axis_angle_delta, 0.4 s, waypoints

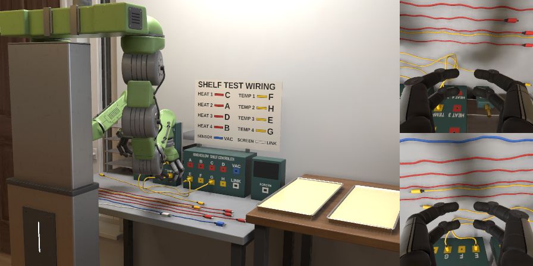R 439 -63 893, 12 0 -99, 4 100 0, 23, tips 18 -20 131, 18 20 131, -18 20 131, -18 -19 131. L 497 165 957, 12 0 -99, 0 100 0, 24, tips 18 20 130, 18 -20 131, -18 -20 131, -18 20 131. Base. Camera -1061 -1027 1351, 87 48 -14, 48 -88 1

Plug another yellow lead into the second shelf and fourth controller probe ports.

right position: -0.5 -0.1 -0.4; rotation: -0.24 0.97 -0.08 0.6; gripper: 2.4; thumb: 0.0 -0.1 0.0; index: 0.0 0.0 0.0; middle: 0.0 0.0 0.0; ring: 0.0 0.0 0.0
left position: 0.1 0.0 0.0; rotation: 0.98 0.19 0.05 0.1; gripper: 2.3; thumb: 0.0 0.0 0.0; index: 0.0 0.0 0.0; middle: 0.0 0.0 0.0; ring: 0.0 0.0 0.0
